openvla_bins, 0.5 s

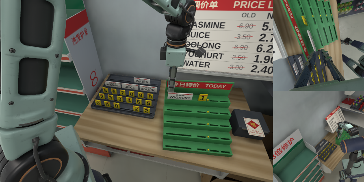R 146 -25 614, 7 72 69, -19 69 -70, 26. Base. Camera 658, -5 -73 -68

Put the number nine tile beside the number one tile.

85 114 203 129 133 135 48 128 128 128
